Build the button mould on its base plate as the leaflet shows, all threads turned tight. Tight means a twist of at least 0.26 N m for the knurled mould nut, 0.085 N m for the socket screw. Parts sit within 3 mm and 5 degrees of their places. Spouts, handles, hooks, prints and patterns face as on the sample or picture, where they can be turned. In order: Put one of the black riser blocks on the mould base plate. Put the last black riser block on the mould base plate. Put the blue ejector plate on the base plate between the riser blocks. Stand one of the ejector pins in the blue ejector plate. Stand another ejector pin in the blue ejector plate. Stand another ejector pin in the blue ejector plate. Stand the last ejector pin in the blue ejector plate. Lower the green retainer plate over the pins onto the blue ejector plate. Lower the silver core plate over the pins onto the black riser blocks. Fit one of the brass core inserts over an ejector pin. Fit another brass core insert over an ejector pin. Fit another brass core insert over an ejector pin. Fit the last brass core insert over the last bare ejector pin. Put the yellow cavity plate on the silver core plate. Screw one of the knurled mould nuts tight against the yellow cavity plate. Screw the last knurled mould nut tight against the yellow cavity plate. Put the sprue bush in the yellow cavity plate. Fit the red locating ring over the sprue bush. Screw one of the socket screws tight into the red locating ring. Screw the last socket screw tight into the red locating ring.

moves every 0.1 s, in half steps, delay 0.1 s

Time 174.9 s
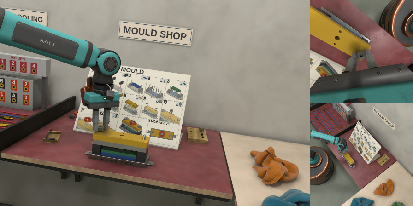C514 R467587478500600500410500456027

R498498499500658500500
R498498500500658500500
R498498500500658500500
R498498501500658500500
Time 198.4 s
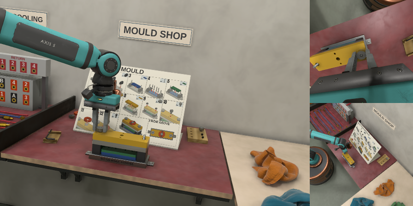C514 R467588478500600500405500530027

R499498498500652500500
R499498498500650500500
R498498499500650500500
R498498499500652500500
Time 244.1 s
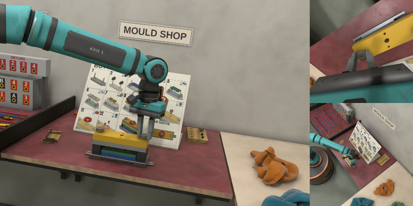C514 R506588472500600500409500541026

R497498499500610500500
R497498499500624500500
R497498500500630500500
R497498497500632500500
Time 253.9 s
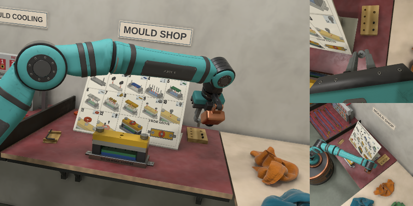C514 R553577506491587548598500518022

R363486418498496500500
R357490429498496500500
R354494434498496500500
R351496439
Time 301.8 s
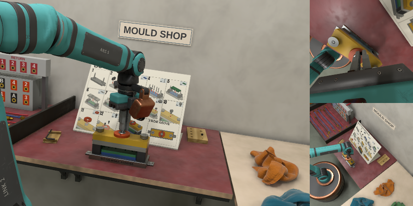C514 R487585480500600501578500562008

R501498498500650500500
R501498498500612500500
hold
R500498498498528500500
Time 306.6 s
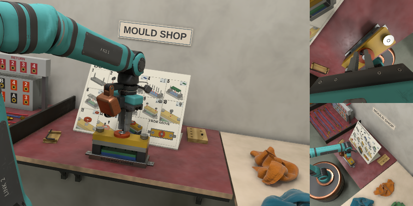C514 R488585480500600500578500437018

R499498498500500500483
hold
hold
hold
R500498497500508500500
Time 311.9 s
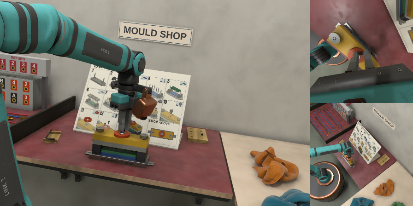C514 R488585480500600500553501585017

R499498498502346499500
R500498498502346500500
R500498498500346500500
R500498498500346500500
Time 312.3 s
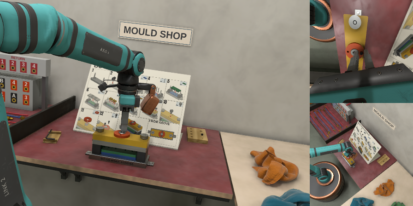C514 R488585480500600500474500597017

R499498497500346500500
R499498497500346500500
R499498499500346500500
R499498498500346500500
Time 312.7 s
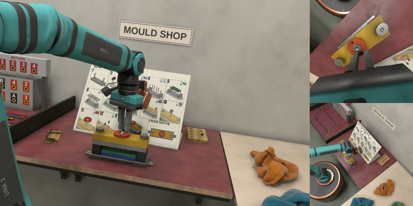C514 R488585480500600500412500548017

R499498498500354500500
R500498498500392500500
R500498498500436500500
hold
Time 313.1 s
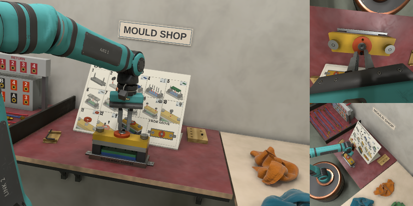C514 R487585480501600500402501479017

hold
hold
hold
R498498499500500500483
hold
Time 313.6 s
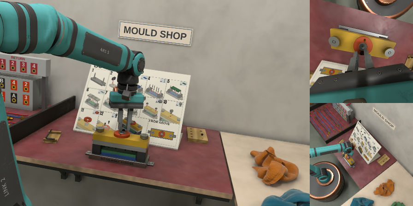C514 R488585480501600500404500472017

hold
hold
R501498498500508500500
R501498498500542500500
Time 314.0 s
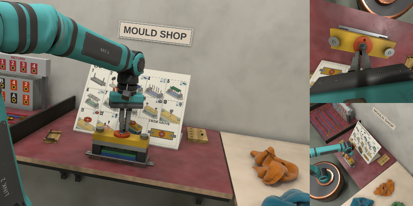C514 R488585480500600500404500472008

R501498498502580501500
R500498498502614500500
R500498498500630500500
R500498498500636500500
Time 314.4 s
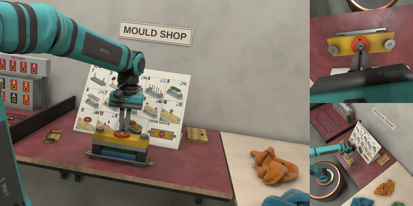C514 R487585480500600500401500511008

R500498498500638500500
R500498500500638500500
R500498500500640500500
R501498499500640500500
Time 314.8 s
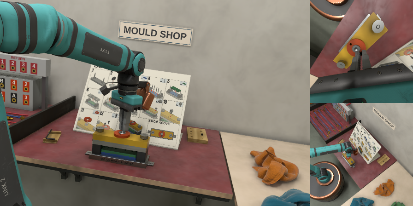C514 R487585480500600500433500574008

R501498498500640500500
R501498498500638500500
R501498498501638498500
R500498498500638498500
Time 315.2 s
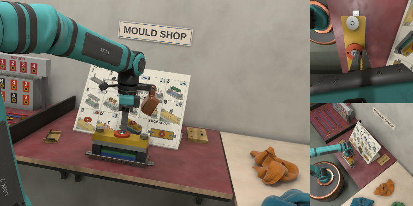C514 R487585480499600500500500600008

R500498498500636498500
R501498498500624500500
R501498497500606500500
R500498497500594500500
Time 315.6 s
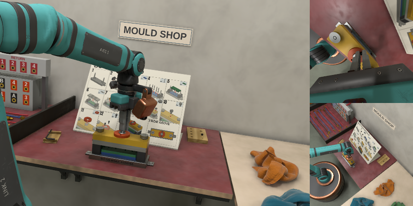C514 R487585480500600500564500576008

R500498497500586500500
R500498497500584500500
R499498497500584500500
R501498498500584500500
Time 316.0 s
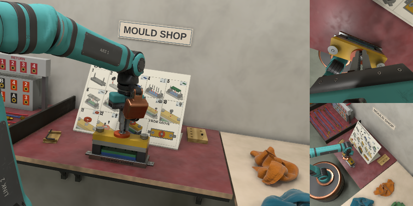C514 R487585480500600500591500540008

R501498498500580500500
R500498500500560500500
R500498500500536500500
hold
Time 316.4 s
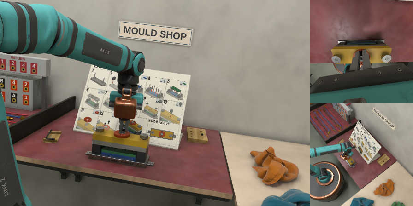C514 R487585480500600500600500503008

hold
hold
hold
R500498498500502500518
hold
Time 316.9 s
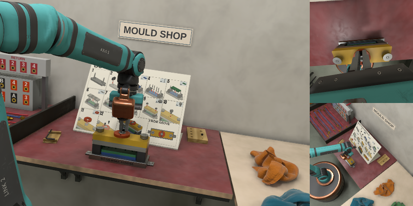C514 R487585480500600500600500499008

hold
hold
R500494498
R504476500500496500500
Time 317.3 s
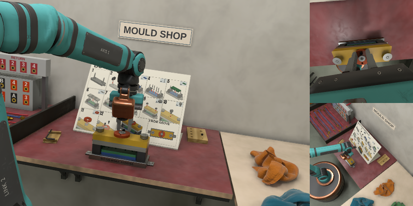C514 R488585480500600500600500498026

R516458504500490500500
R550450513500472500500
R590454524500452500500
R623470534500434500500
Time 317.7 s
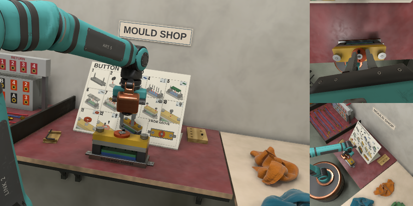C514 R491580481500600500600500506026

R643484538500424500500
R650492538500420498500
R653496539501418498500
R653498539501418498500
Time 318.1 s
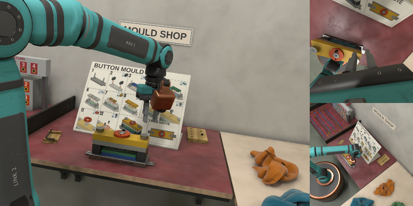C514 R512577487499600500590501543026

R653498541501416498500
R652500545501414498500
R649502548501412498500
R643506556501406499500
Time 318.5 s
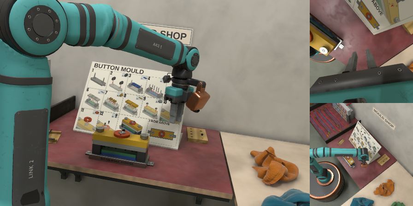C514 R536577493499600500563500578026

R636510563502402499500
R621514571501398497500
R607516577501396497500
R588520584500396498500
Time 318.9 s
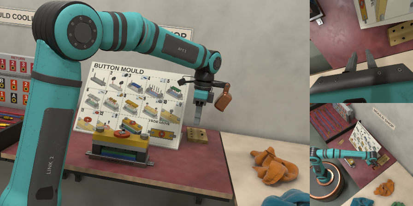C514 R556579503499600500516500599026

R573524588500396500500
R554528595500396500500
R539532599502396500500
R523534602503396499500
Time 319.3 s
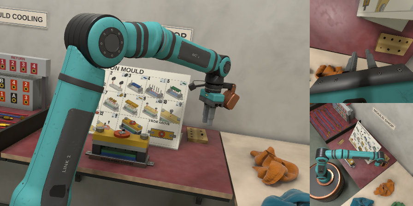C514 R568584519499600499456500590026

R515536605503398499500
R507538607501398498500
R505540607501400499500
R503542597500408500500
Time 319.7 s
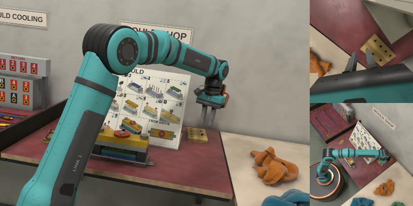C514 R570589533500600500419500559026

R503542583500418500500
R502538561500440500500
R501532540502460499500
R500520523502478500500
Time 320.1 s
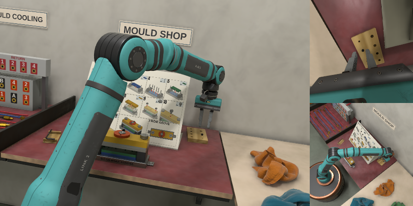C514 R571596545500600499402500521026

hold
hold
hold
R498498498
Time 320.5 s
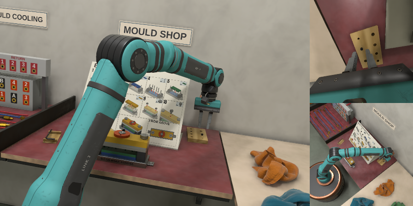C514 R571598548500600500401500515026

hold
R498500498
R498508498
R498520500
R498532500
R498540500
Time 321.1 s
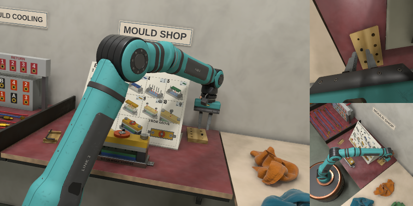C514 R571600547500600500401500515026

R498536500
R498526498
R498514498
hold
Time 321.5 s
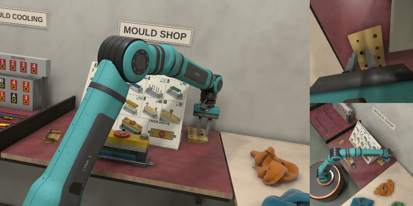C514 R571606548500600500401500515026

hold
hold
hold
R498496500500500500474
hold
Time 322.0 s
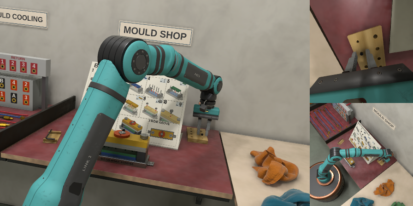C514 R571606548500600500401500515026

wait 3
R500498498
hold
hold
R498486498
R498476498
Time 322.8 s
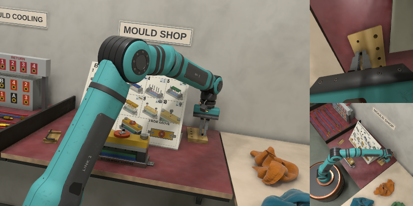C514 R571606548500600500401500515008

R498464498
R497456492
R496442472500496500500
R494428444500492500500
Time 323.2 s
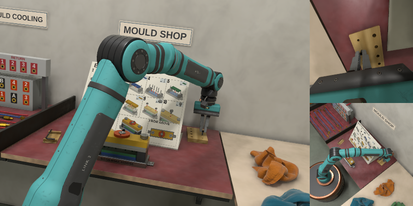C514 R571600547500600500401500514008

R492418414500486500500
R490416392500482500500
R484420377500476500500
R478424371500470500500
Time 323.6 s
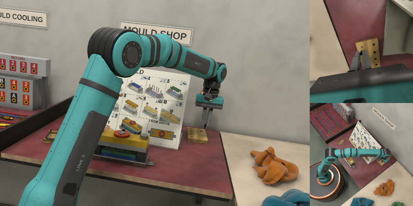C514 R570588532500600500400500506008

R464428370500462500500
R452434371498452500500
R434440376498440500500
R421446382498430500500
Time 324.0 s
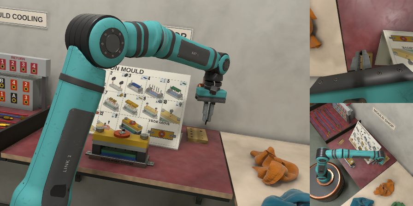C514 R565579515500600501401500487008

R405456392500420500500
R393464400500412500500
R384472412500406500500
R379480421500402500500
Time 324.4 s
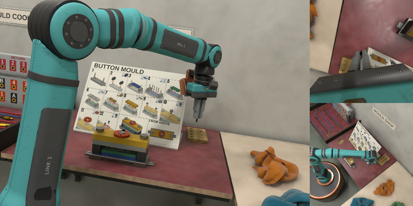C514 R549572497500600501419501442008

R375486434499400502500
R375492441499400501500
R375494445498400501500
R374496449500400500500
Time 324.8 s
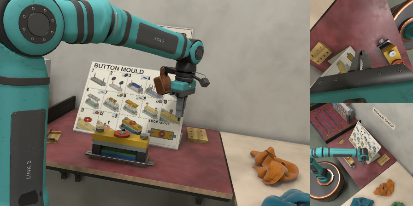C514 R530571487500600500459500409008

R374498449500400500500
R373498450500400500500
R373498449498400500500
R373498451500402500500
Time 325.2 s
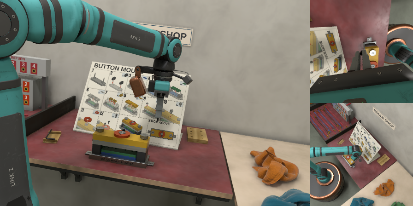C514 R514571481501600500504500400008

R375504450500402502500
R380514452500404502500
R396532457499416502500
R416546465499434502500
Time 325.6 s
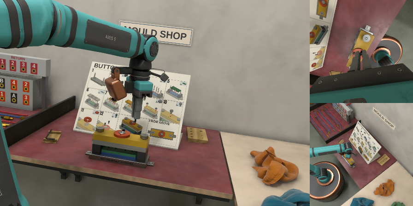C514 R493573473500600500558500419008

R446550479499458502500
R471542488
R487528493500490500500
hold
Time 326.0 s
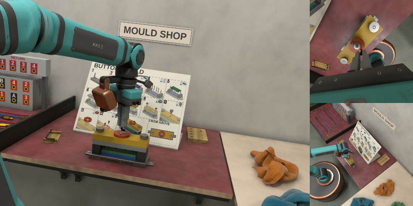C514 R486580470500600500572500431008

R497504497
hold
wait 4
R499502499
R499508499
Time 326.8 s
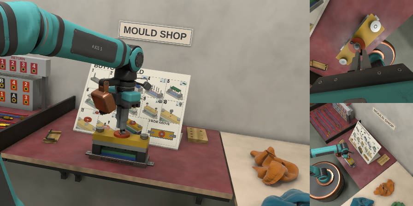C514 R486581470500600500573500431008

R499512499
R499514499
R499514499
R499514499
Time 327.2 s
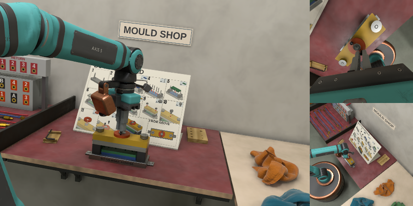C514 R486582470500600500572500431008

R499514499
R500512497
R500508497
hold
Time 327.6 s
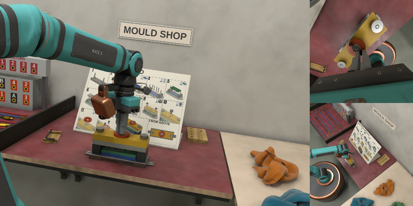C514 R486585470500600500573500431008

hold
R499500499500546500500
R499500499500592500500
R499500499500632500500
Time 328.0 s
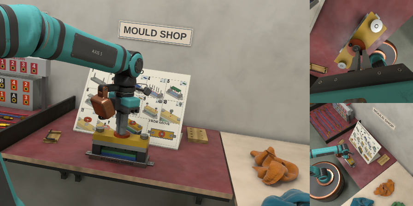C514 R486585470500600500560500420008

R498500499500648500500
R498500499500654500500
R498500499500656500500
R498500498500658500500
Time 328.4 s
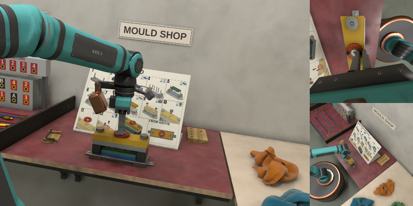C514 R486585470500600500496500400008

R500500498500658500500
R499500498500658500500
R499500498500658500500
R499500499500658500500
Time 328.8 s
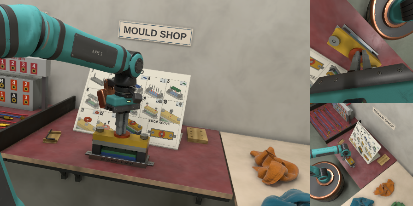C514 R486585470500600500424500435008

R498500499500658500500
R498500499500658500500
R500500500500658500500
R500500500500658500500
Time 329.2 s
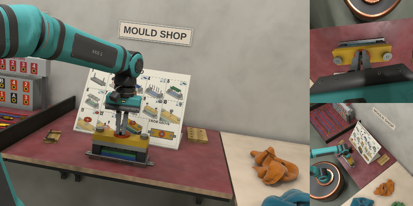C514 R486585470500600500401500513008

R500500498500658498500
R499500498499658498500
R499500498499656498500
R498500499500656500500
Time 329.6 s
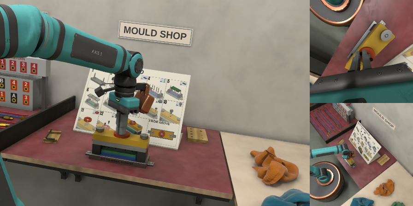C514 R486585470500600500442500582008

R498500499500656500500
R501500498500658500500
R500500498500658500500
R500500498498658500500
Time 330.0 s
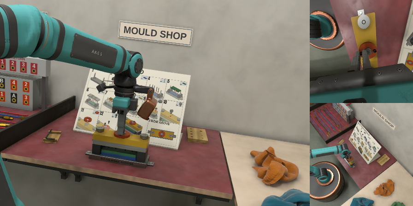C514 R486585470500600501530500595008

R499500498498658501500
R499500498500658500500
R499500499500658500500
R498500499500658500500
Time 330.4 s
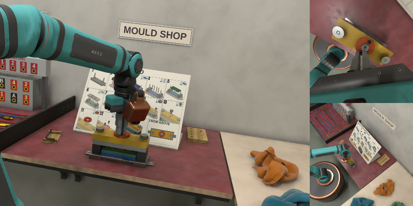C514 R486585470500600500591500542008

R498500499499650502500
R498500498500612500500
hold
R500500498500530500500
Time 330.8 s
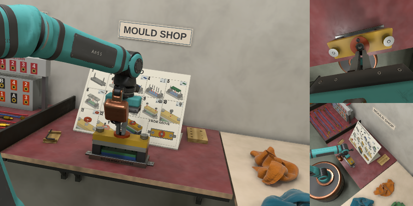C514 R486585470500600500598500481008

hold
hold
hold
R499498498500500500510
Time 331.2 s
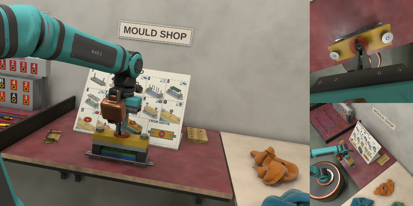C514 R486585470500600500596500473008

R499498498500500500509
hold
hold
R498498499500492500500
R498498499500454500500
